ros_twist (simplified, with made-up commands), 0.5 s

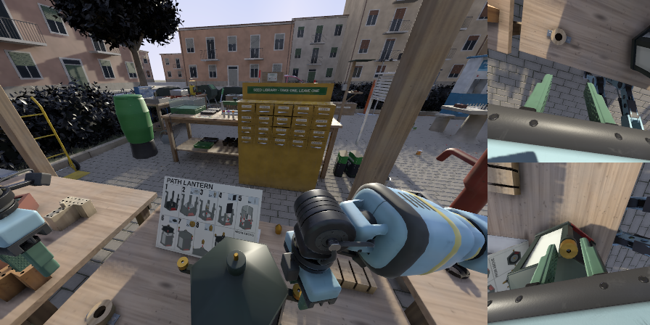R 380 -107 959, 0 0 -100, -98 -18 0, 36. L 357 391 1056, 1 0 -100, -10 -99 0, 50. Base. Camera 196 3 1360, 88 3 -47, 4 -100 0

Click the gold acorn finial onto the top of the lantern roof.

right_twist: {linear: {x: 0.001, y: 0.001, z: 0.105}, angular: {x: 0.00, y: 0.00, z: 0.00}}
right_gripper: {position: 0.036}
left_twist: {linear: {x: 0.000, y: 0.000, z: 0.000}, angular: {x: 0.00, y: 0.00, z: 0.00}}
left_gripper: {position: 0.050}
cmd_vel: {linear: {x: 0.000, y: 0.000}, angular: {z: 0.000}}
